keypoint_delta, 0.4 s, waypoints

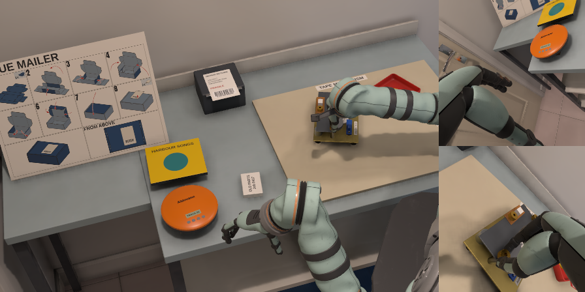R 193 1156 1181, 0 100 0, -6 0 100, 3, tips 13 28 104, 13 50 105, 6 37 54. L -16 1028 740, 0 100 0, 92 0 -40, 81, tips 13 10 103, 18 -89 104, 3 -89 105. Base. Camera 1222, -6 71 70, 100 8 0

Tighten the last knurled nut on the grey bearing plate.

R500499501500501493499501506t497495500i502504500m500500502 L500500500500500500500500500 B500500500
